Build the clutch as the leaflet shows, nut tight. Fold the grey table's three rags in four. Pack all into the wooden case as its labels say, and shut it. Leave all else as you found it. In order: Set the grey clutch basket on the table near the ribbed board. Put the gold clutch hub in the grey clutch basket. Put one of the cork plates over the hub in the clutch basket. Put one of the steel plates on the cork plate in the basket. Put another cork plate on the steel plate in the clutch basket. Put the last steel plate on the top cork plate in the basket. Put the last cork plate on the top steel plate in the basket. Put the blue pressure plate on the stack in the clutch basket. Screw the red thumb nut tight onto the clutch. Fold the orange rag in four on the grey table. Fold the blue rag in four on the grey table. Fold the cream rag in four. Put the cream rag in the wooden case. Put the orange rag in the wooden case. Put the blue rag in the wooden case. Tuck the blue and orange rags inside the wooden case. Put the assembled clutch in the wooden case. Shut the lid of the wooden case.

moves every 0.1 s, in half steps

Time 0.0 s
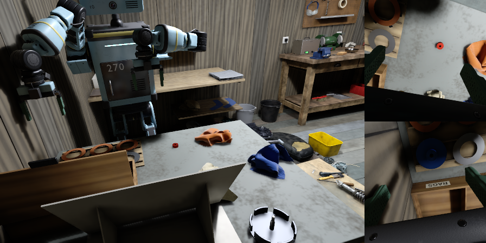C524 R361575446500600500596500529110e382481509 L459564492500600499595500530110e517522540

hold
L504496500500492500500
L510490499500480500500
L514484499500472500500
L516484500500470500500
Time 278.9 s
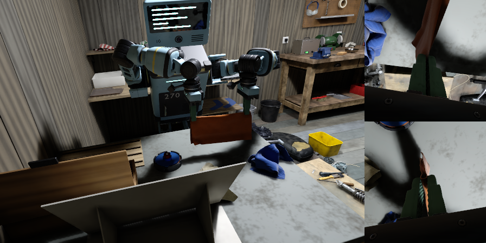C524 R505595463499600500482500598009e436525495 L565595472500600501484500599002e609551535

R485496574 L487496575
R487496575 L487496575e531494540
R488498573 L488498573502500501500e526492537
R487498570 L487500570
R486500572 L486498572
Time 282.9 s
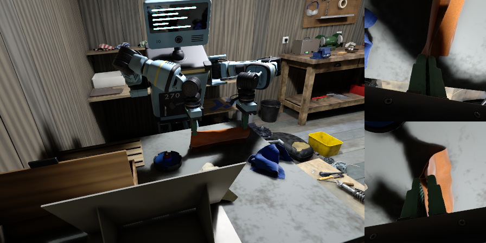C524 R505614464500600500482500598009e438533491 L565614473500600500484500599002e611560534

R502508488 L502508488
hold
R501500498
hold
R500500500
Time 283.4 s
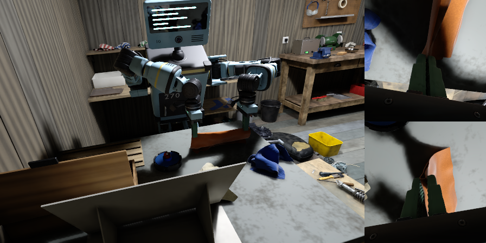C524 R506615463500600500482500598009e438534490 L566615471500600499484501599002e611560534

R501502498 L499502497
R504520484 L502520483
R507540467 L507538467
R509550459 L509550459
R509548459 L508548461500498500500e478518477
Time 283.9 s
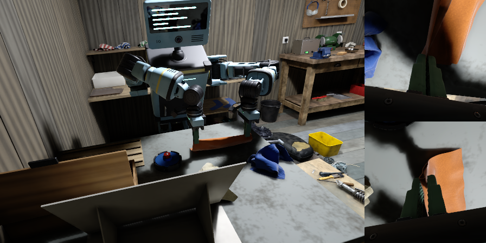C524 R506621458500600500482500598009e442540488 L566620467500600500484500599002e608564530

R506542469497500501500 L505542471e481514481
R503536479 L504534480
R503532486 L503532486
R503532486 L501532485
R502532483 L501532485
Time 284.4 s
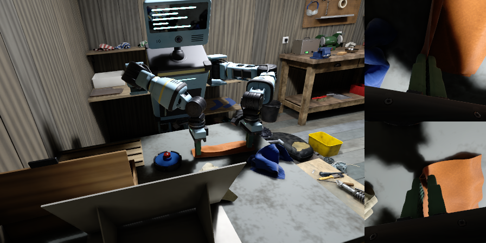C524 R508632451500600500482500598009e446548486 L568631460500600500483500599002e604568527

R501532485500500500513 L503532486500500500514
R502520492 L500520491
L499506497
hold
hold
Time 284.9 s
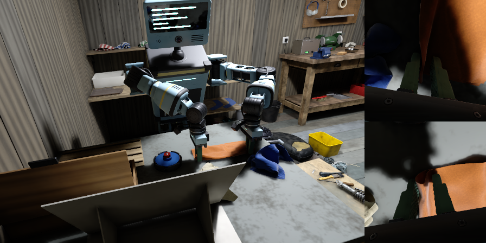C524 R508636449500600500482500598022e447552486 L568635458500600500483500599016e603570525

hold
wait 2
R501500498500500500506 L501500498500500500506
R501498489 L502498492
R503496481 L501496485
R505496478 L502496483
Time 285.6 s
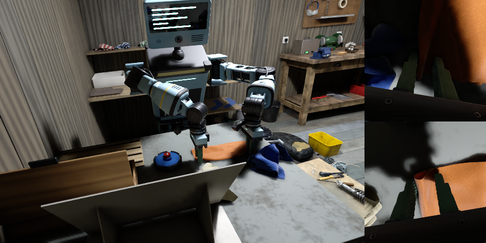C524 R508636447500600499482500598028e448553486 L568635456500600500483500599022e602570525

R504494480500500500505 L502494483500500500511
R503478486 L501480489
R501462494 L500462496
R500454500 L500454500
R499454506500500500506 L500456504500500500505
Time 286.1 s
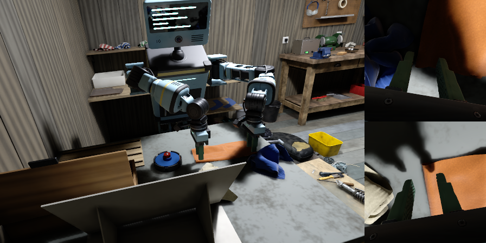C524 R509629444500600499482501598033e449551487 L568628454500600500483500599033e600567524

R497460526 L497460526
R496464548 L496464548
R494464561e475444512 L495464559
R493464562 L494464561
R492466560 L493466558
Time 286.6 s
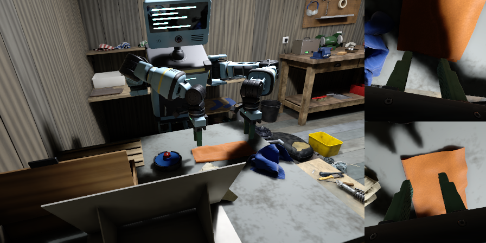C524 R508618456500600499482501598039e443539489 L567618465500600499483501599038e608562531

R494468561 L493468558e528476531
R494466561 L493464558
R495468559 L494466556
R496478537 L497480535
hold
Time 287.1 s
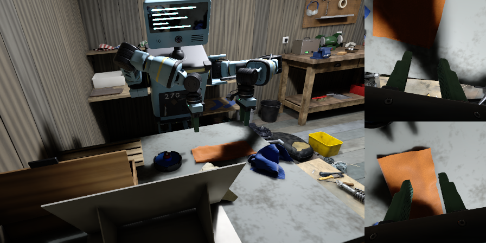C524 R507610470500600499482501598039e438529493 L566610479500600499483501599038e615557539

L500502500
R501502498
hold
hold
hold
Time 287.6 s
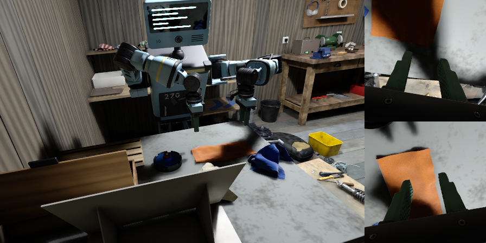C524 R507610470500600500482500598039e438529493 L566610479500600500483500599038e615557539

R502500501
hold
hold
hold
R505516471500502500492 L503516470501502498493
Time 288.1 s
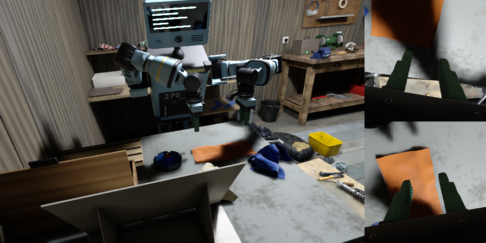C524 R507610471500600500482500598039e438529493 L566610479500600500483500599038e615557539

R510532444500504500500 L508532440501504498500
R512542432502504501500 L511542426500504500500
R512540432500504500500 L511540426500504500500
R512538436500504500500 L509536430500504500500
R512538440499504497500 L507536433498504499500
